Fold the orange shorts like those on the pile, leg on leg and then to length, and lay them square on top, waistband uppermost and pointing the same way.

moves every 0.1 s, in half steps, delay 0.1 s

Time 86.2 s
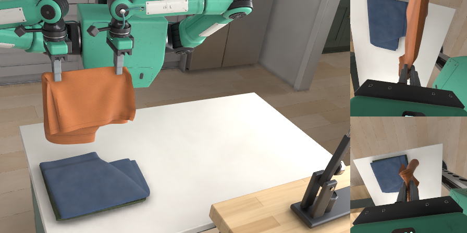C532 R419642512501600500456500590007e332611524 L463641533501600500456500590007e553577560

hold
hold
hold
hold
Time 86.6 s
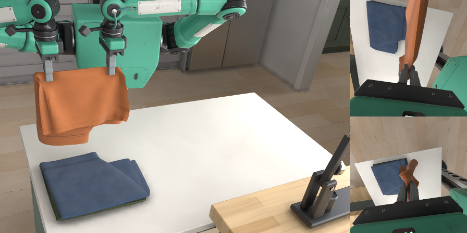C532 R419641512500600500456500590007e331610524 L463641534500600500456500590007e551577559

L495500501500500500500
hold
L504498505
hold
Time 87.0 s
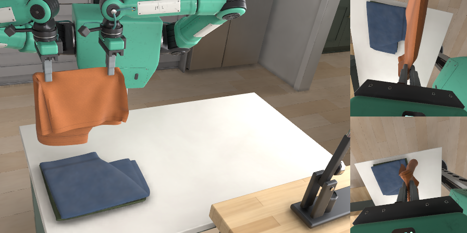C532 R418641511500600500456500590007e330611524 L462641533500600500456500590007e551578559

hold
hold
R501498503
hold
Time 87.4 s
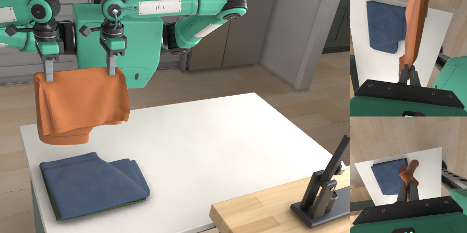C532 R419641512500600500456500590007e330611524 L463641533500600500456500590007e551578559

hold
hold
hold
hold
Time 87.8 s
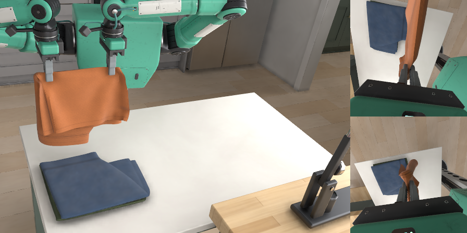C532 R419641512500600500456500590007e330611524 L463641533500600500456500590007e551578559

hold
hold
hold
hold
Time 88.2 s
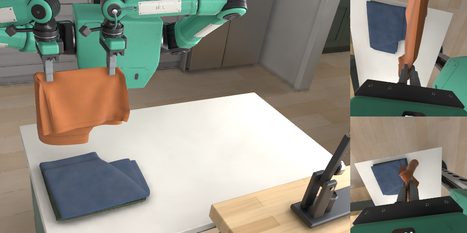C532 R419641512500600500456500590007e330611524 L463641533500600500456500590007e551578559

hold
hold
hold
hold
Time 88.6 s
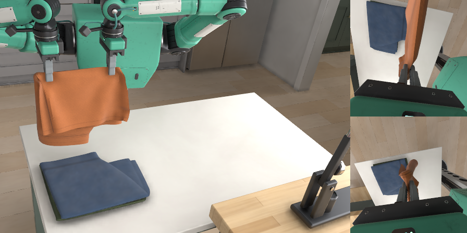C532 R419641512500600500456500590007e330611524 L463641533500600500456500590007e551578559

hold
hold
hold
hold
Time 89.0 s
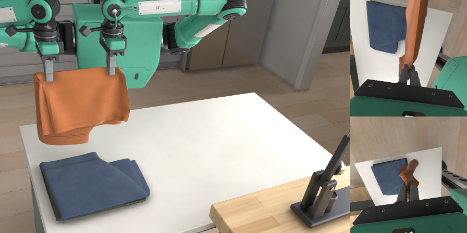C532 R419641512500600500456500590007e330611524 L463641533500600500456500590007e551578559

hold
hold
hold
hold
hold
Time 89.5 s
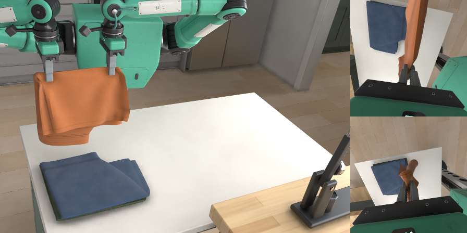C532 R419641512500600500456500590007e330611524 L463641533500600500456500590007e551578559

hold
hold
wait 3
R502502504503500502500 L502502504503500502500
R502506504505500503500 L503506506505500503500
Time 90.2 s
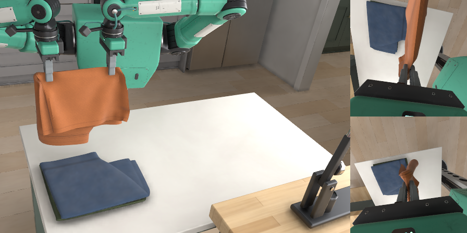C532 R419641512500600500456500590007e331611524 L463641533500600500456500590007e552578559

R504510505509500505500 L504510505507500504500
R503510506509498505500 L504512505509500505500
R504512505510498506500 L506514506510498506500
R504516505512500507500 L505514507513498505500
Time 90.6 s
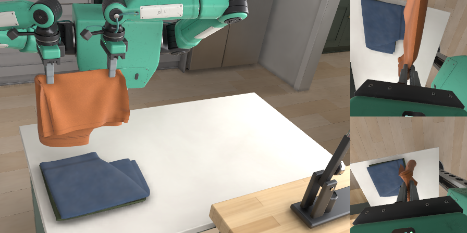C532 R419645512496600508455491589007e333611522 L463644534496600507456492589007e554582557

R504518505512500507500 L505518507515500506500
R505518503514500508500 L504520505514500508500
R505520503514500508500 L505522503514500508500
R506522501516500509500 L505522503517500507500
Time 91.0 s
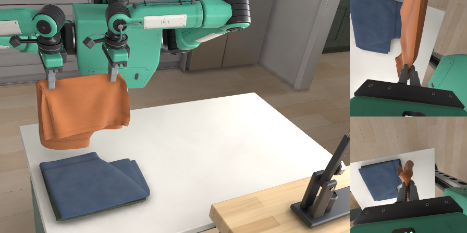C532 R420649512491598518456480588007e336612518 L464649535491598518456480588007e557588554

R507524499517498510500 L507524499517498507500e513534485
R507524495518498508500 L509526496516498509500e515536486
R508526493517500507500 L510526494517500510500e516542484
R509526492514500508500 L509528492516500509500
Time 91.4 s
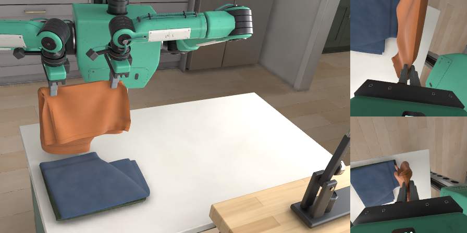C532 R421654511485595529457468584007e340614514 L465654534485595528457468585007e560596550

R508526491514500508500 L509526492515500506500
R508524491512500507500 L509524492513500505500
R508522491510500506500 L508524491510500506500
R509520489509498505500e520502486 L508522491509500505500
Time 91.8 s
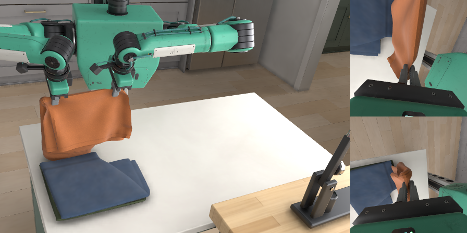C532 R423660509481591538459458581007e344617510 L467659531481591538459458581007e562604548

R509518489507500504500e518496489 L508520491507500504500
R506516490505500503500e517494491 L508518491505500503500
R505516491505500503500e514496492 L508516491505500503500
R505514491e516494493 L508514491
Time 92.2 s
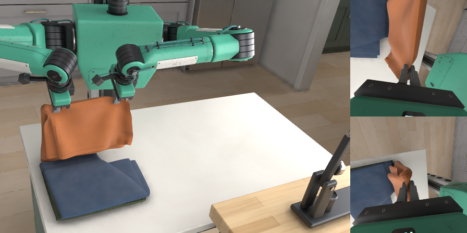C532 R424665506478588542460452578007e347616509 L468664528478588542460452578007e563609546

R508512491503500502500e514498492 L507512492503500502500
R507508492e514500492 L506510494
R504504498
L503500502
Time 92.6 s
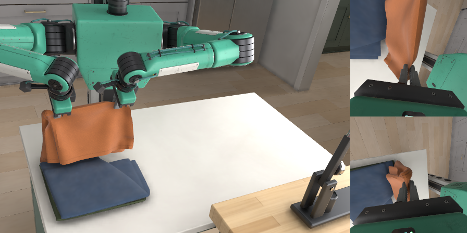C532 R425667504477587544460450577007e349615508 L469667526477587544461450577007e563611545

L502498504
hold
hold
hold
